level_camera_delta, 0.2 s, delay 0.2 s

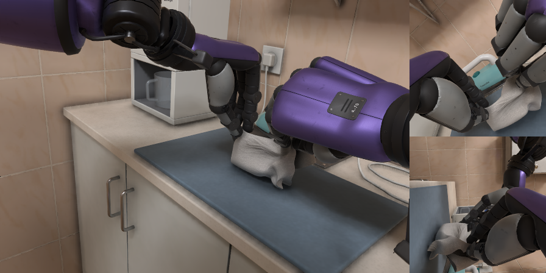R 185 227 595, 11 52 85, -87 -37 34, 0, tips 26 70 219, 37 93 221, 7 90 220, -22 88 213, -49 91 191. L 93 239 690, 27 93 26, -66 37 -65, 0, tips 26 -69 217, 37 -93 221, 7 -88 218, -22 -88 212, -48 -91 191. Camera 1204, 3 37 93, 100 -7 0

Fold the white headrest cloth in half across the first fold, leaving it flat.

R489505492498501502500t503529490i498481493m500492496 L488509490501501501500t503476491i498517493m501504498
